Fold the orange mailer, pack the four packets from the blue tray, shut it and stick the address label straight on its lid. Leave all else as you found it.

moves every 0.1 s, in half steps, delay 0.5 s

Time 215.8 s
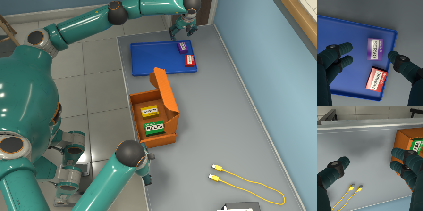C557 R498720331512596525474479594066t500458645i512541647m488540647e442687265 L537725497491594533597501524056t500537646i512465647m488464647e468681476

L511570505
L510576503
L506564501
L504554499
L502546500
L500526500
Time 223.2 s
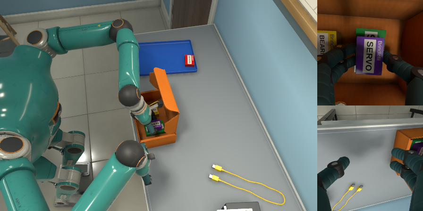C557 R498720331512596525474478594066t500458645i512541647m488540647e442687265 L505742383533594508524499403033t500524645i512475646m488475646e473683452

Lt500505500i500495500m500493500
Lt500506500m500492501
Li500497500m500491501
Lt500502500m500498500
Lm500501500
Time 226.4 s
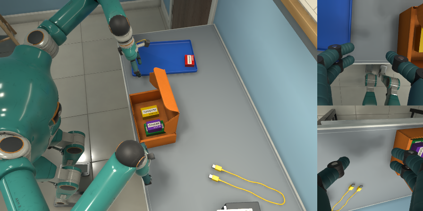C557 R498720331512596525474478594066t500458645i512541647m488540647e442687265 L491722445522598503514500401050t500534645i512467646m488467646e444676508

L588504553501508492500
L588504555501508492500
L586504556501508492500
L586504554501510492500
L585506552501510492500e534506467
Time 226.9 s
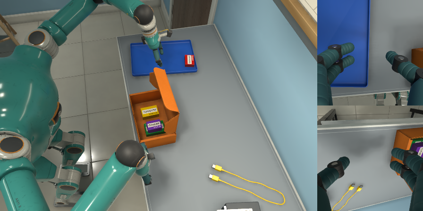C557 R498720331512596525474479594066t500458645i512541647m488540647e442687265 L515724460527596501506499400050t500534645i512467646m488467646e446680508

L561504537
hold
L504498501
hold
Lt500502500i500498500m500498500
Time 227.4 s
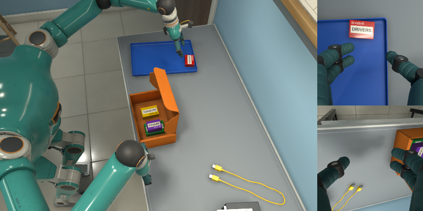C557 R498720331512596525474479594066t500458645i512541647m488540647e442687265 L539725475532595498497499400050t500534645i512467646m488467646e453683502

L500508498t500511500i500489500m500490500
L500516498t500515500i500485500m500486500
L500522498t500512500
L500522500
L500524500
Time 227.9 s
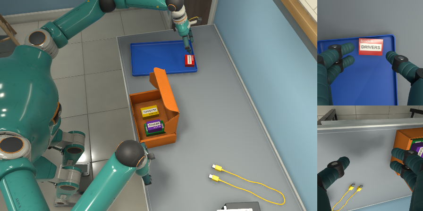C557 R498720331512596525474478594066t500458645i512541647m488540647e442687265 L545725479534594498496500400050t500534645i512467646m488467646e454683500

L500522500
L500522500
L500524500
L500524500
L500522500
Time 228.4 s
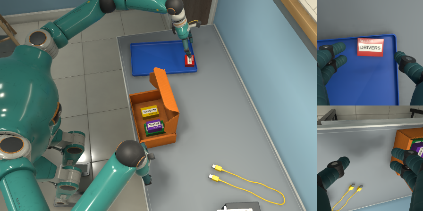C557 R498720331512596525474478594066t500458645i512541647m488540647e442687265 L545730478534594498496500400078t500548645i512453647m488453646e454685501

L500526500
L500534500
L500538498
L500540500
L500528500
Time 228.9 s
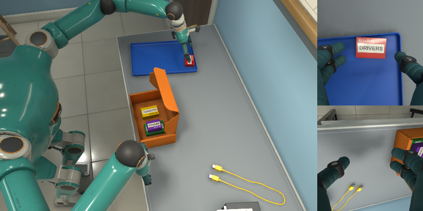C557 R498720331512596525474478594066t500458645i512541647m488540647e442687265 L545736478534594498496500400079t500548645i512453646m488453646e454688502

hold
hold
L500500500t500497500i500502500m500502500
L500502500t500489500i500510500m500510500
Lt500487500i500512500m500512500
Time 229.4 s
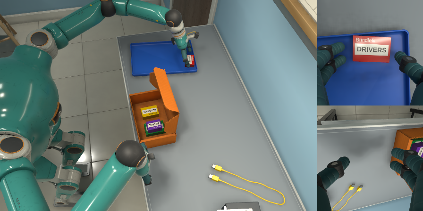C557 R498720331512596525474478594066t500458645i512541647m488540647e442687265 L544746478534594498496500400079t500548645i512453646m488453646e454692503

Lt500498500i500502500m500502500
Lt500492499i500507499m500507499
Lt500479496i500516498m500516498
Lt500466490i500526495m500527495
L500496500t500467489i500526494m500527494
L500476500t500465488i500529493m500529493
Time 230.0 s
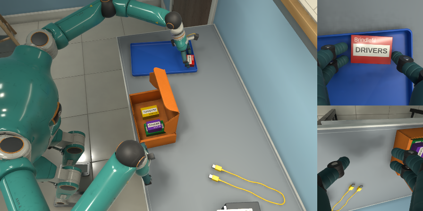C557 R498720331512596525474478594066t500458645i512541647m488540647e442687265 L544746478534594498496500400062t500539645i512461647m488460646e454692503

L498448498t500467489i500527494m500528494
L486430488500496502500t500469490m500527494
L473424475501494504500t500470491i500525495m500526495
L449446462501494506500t500471492m500525495
L425474451499494506500i500524495
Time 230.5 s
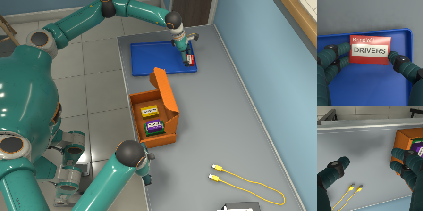C557 R498720331512596525474478594066t500458645i512541647m488540647e442687265 L544746478534594498496500400057t500536645i512462646m488462646e454691503

L415486448499492506500t500472492m500524495e471478524
L414486446499492506500
L414488446499492506500
L414490446499492508500i500523495
L414488446499492508500
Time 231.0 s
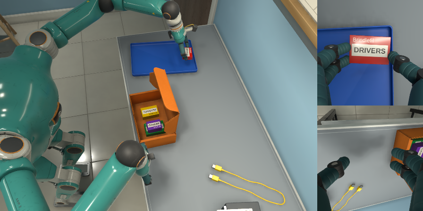C557 R498720331512596525474478594066t500458645i512541647m488540647e442687265 L536730472531595500500500400057t500536645i512462646m488462646e450684505

L414486446499492506500
L414488446499492506500
L416488444499492508500e503482492
L422488440501492506500e512478482
L433492432500494502500e523482473
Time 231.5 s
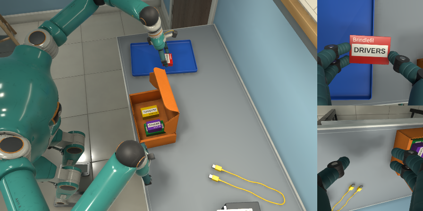C557 R498720331512596525474478594066t500458645i512541647m488540647e442687265 L514727459527596502507500400057t500536645i512462646m488462646e445680509

L457496419501494494500e543486454
L480498406502492488500e560486432
L491502400504492481500e564486417
L498502404503494477500e557484412
L501500411505496473500
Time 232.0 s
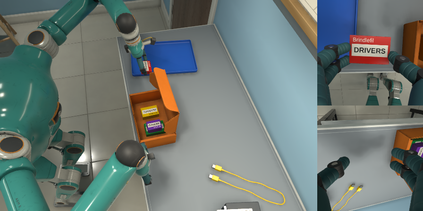C557 R498720331512596525474479594066t500458645i512541647m488540647e442687265 L490723442523597504515500401057t500536645i512462646m488462646e446675506

L505502415506496467500
L505504417508496465500
L506502423508498469500e525478396
L504500453503500479500e508478434
L500500486
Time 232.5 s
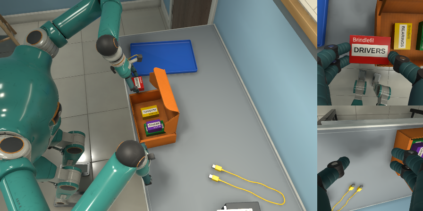C557 R498720331512596525474479594066t500458645i512541647m488540647e442687265 L486722417538592509522500402057t500536645i512462646m488462646e462671483

hold
L500500502
L504504499
L521524505500500502500
L538546511499500506500
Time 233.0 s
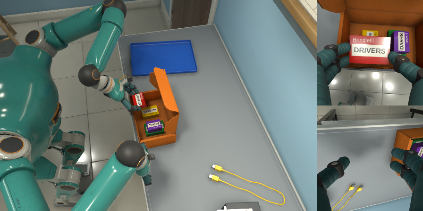C557 R498720331512596525474478594066t500458645i512541647m488540647e442687265 L488722399560579515524500403057t500536645i512462646m488462646e468667463

L538556513496500515500
L529556508495500523500
L523544505493500527500
L519534504492500529500
L515526504493500525500
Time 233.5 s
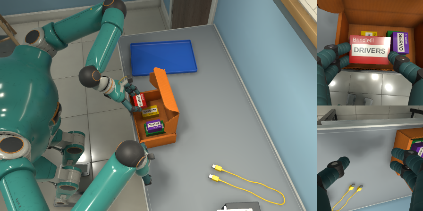C557 R498720331512596525474478594066t500458645i512541647m488540647e442687265 L489725400560579514523500403057t500536645i512462646m488462646e468668464

L508522503494500517500
L504514501497500508500
hold
hold
hold
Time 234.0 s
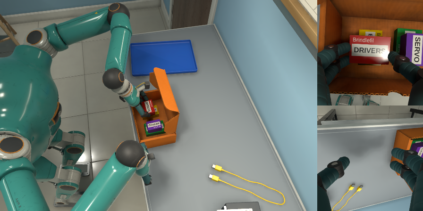C557 R498720331512596525474478594066t500458645i512541647m488540647e442687265 L497739402539592510524500403057t500536645i512462646m488462646e470679470

L500500500
hold
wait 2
L500500500
hold
hold
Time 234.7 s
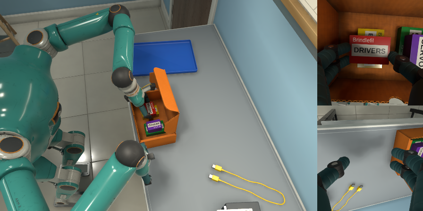C557 R498720331512596525474478594066t500458645i512541647m488540647e442687265 L498741402534594508524500403057t500536645i512462646m488462646e470680471

hold
Lt500480495i500517497m500517497
Lt500494500i500505500m500505500
Lt500501500i500499500m500499500
Lt500502500i500498500m500498500
Lt500502500i500497500m500497500
Lt500504500i500496500m500496500
Lt500506500i500495500m500495500
Li500497500m500497500
Lt500503500
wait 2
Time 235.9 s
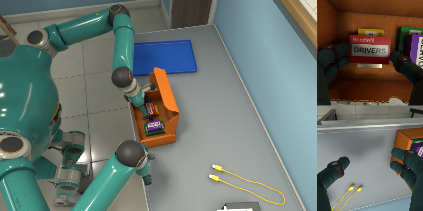C557 R498720331512596525474478594066t500458645i512541647m488540647e442687265 L498741402534594508524500403064t500540645i512459646m488459646e470680471

hold
L498498500502500498500
L492488499502500488500
L485478496505500477500
L479472495507500473500
R504498503500504502500 L473470495507500473500
R525488519499516508500 L464464501505500479500
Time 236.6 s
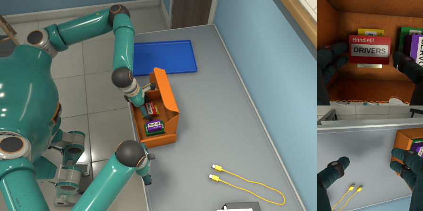C557 R498720331512596525474478594066t500458645i512541647m488540647e442687265 L498741402534594508524500403072t500545645i512456646m488456647e470680471

R545478533498528514500 L455456508
R553474539496532517500 L450450523501500506500
R553472540496534517500 L456448534494500515500
R553472540498534516500 L479452539482500514500
R553474540498534516500 L501458540469502508500
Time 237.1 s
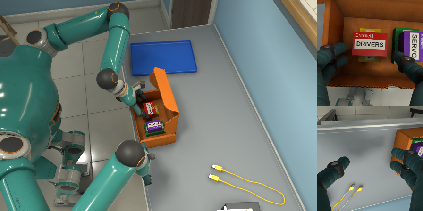C557 R499719332511596525477478595066t500458645i512541647m488540647e446687268 L493733401553584512524500403072t500545645i512456646m488456647e469674467

R553476540496534517500e544470575 L513462541464502505500e447508606
R555476539498532516500e536458578 L513464541464502505500e440510598
R565480536498528514500e536464588 L513462537464502505500e435514591
R569488535497524510500e533466599 L513464537464502505500
R552494546499518508500e524470592 L513464539464502505500
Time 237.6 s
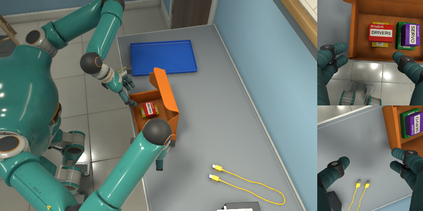C557 R514712342503598520511479597066t500458645i512541647m488540647e463685287 L483720409548587505524492403072t500545645i512456646m488456647e462670483

R530496559499514504500 L513462539464502505500
R503502572 L511462539464502505500
R483506575 L513466539464502505500
R484504548 L520470532464502503500
R494502515502500500500 L529478524464502503500
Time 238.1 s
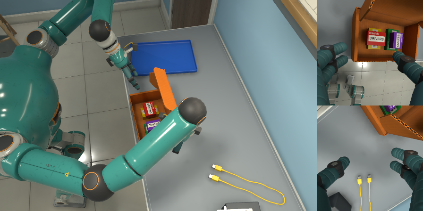C557 R530707352494598518539485591066t500458645i512541647m488540647e473675311 L487710418544586474523461411072t500545645i512456646m488456647e444673507

R500500500 L542488517464502505500
L554498509464502505500
L559502506464502505500
L555502505466502502500e510520501
L535502504478500501500e506508499
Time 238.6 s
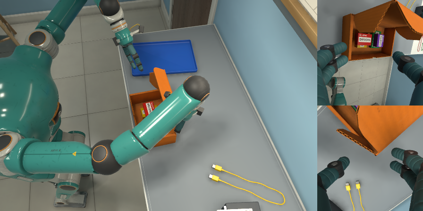C557 R530708368494598518543487589066t500458645i512541647m488540647e474675320 L491701427541573445524434429072t500545645i512456646m488456647e427677520

hold
L500500500500500500500
hold
R498500502 L499502496t500497500i500503500m500503500
R490504515 L503504477502502498500t500492500i500506500m500506500
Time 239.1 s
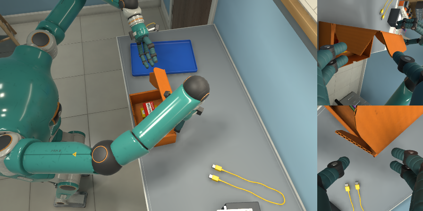C557 R530707368494598519543486589066t500458645i512541647m488540647e474675320 L505700429537554424526416453072t500545645i512456646m488456647e427682521

R480506531 L507506459501504494500t500497500i500503500m500503500
R474508536 L509508448501506492500t500490500i500507500m500507500
R474506534502500498500 L506510451501508492500t500502500i500499500m500499500
R470504516507500491500 L492516467502512486500
R464504499510498485500t500501500 L478520483505518477500
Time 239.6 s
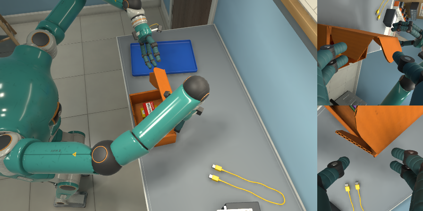C557 R530707368494598519543486589066t500458645i512541647m488540647e474675320 L505700429537553423526415454072t500545645i512456646m488456647e428682521

R463506491514496484500e482508424 L470522490509522475500m500498500
R466508490514496484500e479510428 L469522492511522474500
R468510490514494482500 L469524492511522474500
R468512490514494480500t500501500 L469526492511522474500m500501500
R466516490514494480500i500499500 L469528492515522476500m500501500
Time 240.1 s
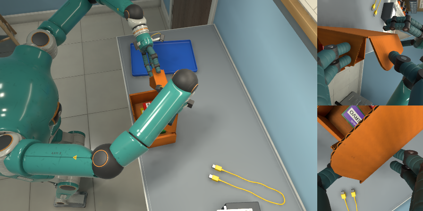C557 R522709375498598521542482589066t500458645i512541647m488540647e473678311 L505703417535551421512414450064t500541645i512460647m488460646e435685518

R469520492514492480500 L471528492517520476500
R471524492514490480500t500502500 L471530492517518476500t500498500i500501500
R471528492513490478500i500498499 L473532493517518478500
R471530492511490478500 L475534493519518477500t500497500i500502500
R475530493510490481500 L477532495519516477500i500502501
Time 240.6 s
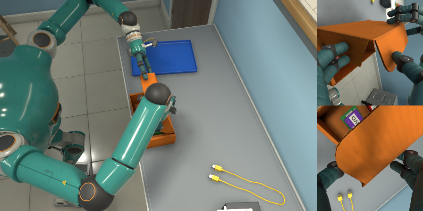C557 R513712373515593533533464587066t500458645i512541647m488540647e466682292 L497709415531551420480421442068t500543645i512458646m488459646e431687520

R485520496506492487500i500497500 L487520496512510486500
L498508498503502496500t500497500
Ri500496500
Li500502500
Li500502500
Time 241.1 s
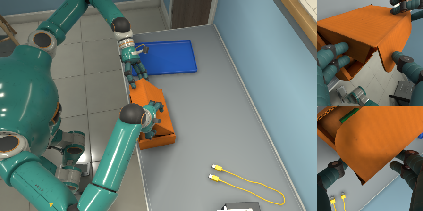C557 R505719371530584546516449584065t500459645i512542646m488540647e457688278 L488718414530558424453439436067t500543645i512458646m488459647e430687520

Rt500496501i500501501m500504500 L500498500502504500500
Rt500491500i500505501m500508500 L499492508507514495500
Rt500490500i500506501 L498482516515524490500
Rt500491499i500506500 L497478521519530488500
Rt500498500i500505500 L497478521519530488500t500500501i500500499e507492495
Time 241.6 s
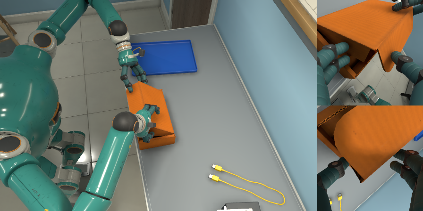C557 R504720371532582548512446583065t500459645i512541646m488540647e456689277 L487719413530559425449444435066t500542645i512459647m488459647e430687520

Rt500501500 L500482514519530488500t500501500e517492490
L503484506519530488500t500502500i500499500
L504486501519530488500
Rt500501500 L504488501519530488500
Ri500498500 L504486503519530488500
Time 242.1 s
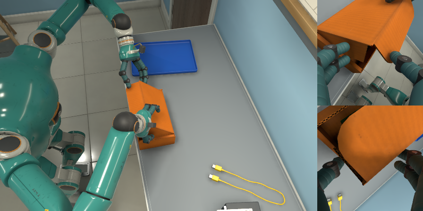C557 R504720371531582548512446583083t500448645i512548647m488548647e456689277 L487715418520566428432457441063t500540646i512460647m488459647e431686519

L504486503519530488500
Ri500497499 L504488501519530488500
L506488497519528488500
Ri500497500 L509490477515522490500
Ri500497500 L512496454509514493500
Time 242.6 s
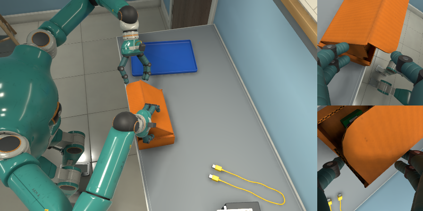C557 R504720371531582548512446583082t500450646i512551647m488548647e456688277 L487712419509577436413475458066t500542646i512459647m488459647e440686514

Ri500496500 L514502436e546492452
L515508429
L511524446500500500500
R503496496i500496501 L506536469
R526472485 L504524487
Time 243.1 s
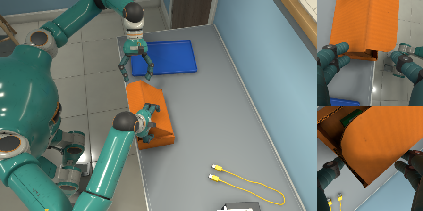C557 R504720371531582548512446583081t500451646i512550646m488548647e456688277 L489709415503584446403489477066t500542646i512459647m488459647e450685505

R551450475
R562458498498496502500i500501500 L500504500t500499500
R562480528495490507500i500502500
R553506540490482513500
R541520537488476520500 Lt500498500
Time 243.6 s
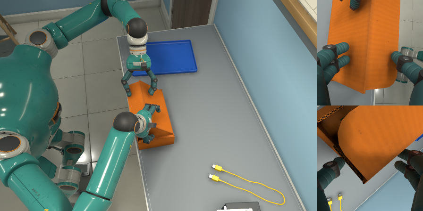C557 R507718370531582548512446584080t500450646i512547647m488548647e456688277 L492714403503585447403489478067t500543646i512459647m488459646e458686497

R535526534488474520500
R535530534486474520500
R535540534486474520500
R533550534486474520500
R530554528488476518500 Lt500498500
